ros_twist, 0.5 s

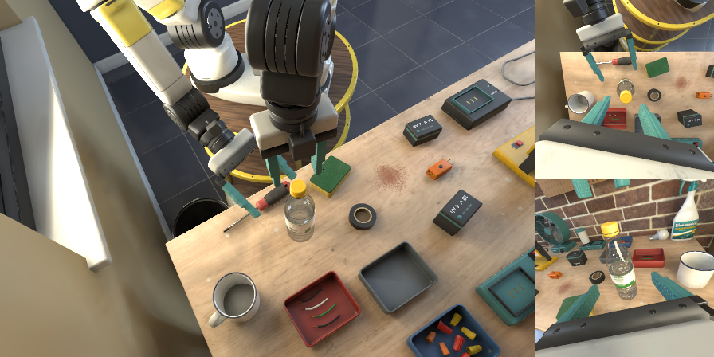R 496 161 119, 40 80 -45, 90 -44 2, 110. L 525 224 271, 0 -1 -100, -53 85 0, 61. Camera 811 303 745, -47 -22 -85, -26 96 -11

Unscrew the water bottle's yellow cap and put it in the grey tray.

right_twist: {linear: {x: 0.001, y: 0.006, z: -0.006}, angular: {x: 0.05, y: 0.00, z: 0.01}}
right_gripper: {position: 0.110}
left_twist: {linear: {x: -0.002, y: -0.002, z: -0.008}, angular: {x: 0.02, y: 0.00, z: -0.08}}
left_gripper: {position: 0.061}
